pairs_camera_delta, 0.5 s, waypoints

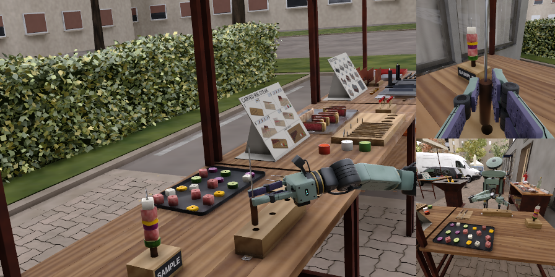R 127 157 1288, -96 24 -14, -19 -22 96, 17. Base. Camera 1437, -9 -97 -24

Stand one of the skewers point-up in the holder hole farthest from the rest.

position x=+1 y=+7 z=+4 rotation rx=-0.1 ry=-0.4 rz=+0.5 grip=-17
